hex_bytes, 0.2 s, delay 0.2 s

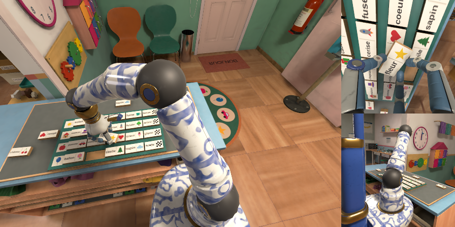R -290 590 325, 0 100 0, -19 0 -98, 40, tips 0 -35 146, 18 16 144, -18 16 144. Base. Camera 663, 0 79 62, 100 0 0

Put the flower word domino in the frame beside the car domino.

74191085380A8156A3D32800800800800800800800800800800800800
